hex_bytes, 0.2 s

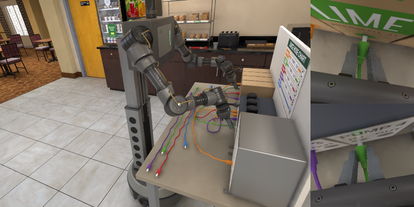R 406 653 888, 41 89 -18, -41 0 -91, 17. L 641 652 1418, 48 88 -3, -41 19 -89, 17. Base. Camera 715, -3 47 88, 100 7 0

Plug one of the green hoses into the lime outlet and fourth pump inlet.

8B67FC85C800800800FFF8C1805863800800800FFF7F9800802
